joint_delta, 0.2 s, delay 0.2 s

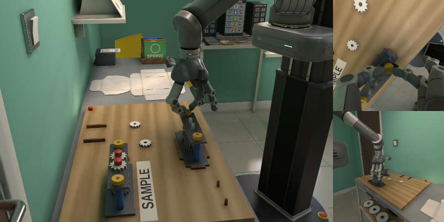R joints -51 59 -61 125 61 59 95, 485 -4 118, 0 0 -100, -99 -15 0, 18, tips 0 -21 159, 30 95 176, 0 20 161, -30 95 176. Torso joints 847. Base. Camera 1016 761 555, -46 -78 -43, -86 51 0

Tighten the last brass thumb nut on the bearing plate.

R534457545500478441273509t500496500i500507497m500504500r500506497 B500500500
